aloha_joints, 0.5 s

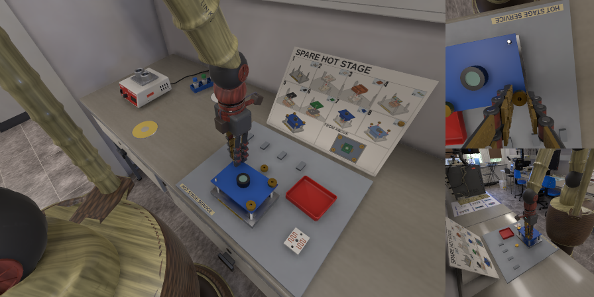R joints -66 8 40 105 -1 27 -165, 214 418 115, 0 0 -100, -79 61 0, 23. Torso joints 253. Base. Camera 335 0 615, -25 64 -73, 96 25 -10
[-1.158, 0.142, 0.701, 1.825, -0.010, 0.470, -2.884, 0.17, 0.253, 0.000, 0.000, 0.000]

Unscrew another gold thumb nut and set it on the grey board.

[-1.158, 0.130, 0.680, 1.819, -0.005, 0.513, -2.577, 0.15, 0.253, 0.000, 0.000, 0.000]
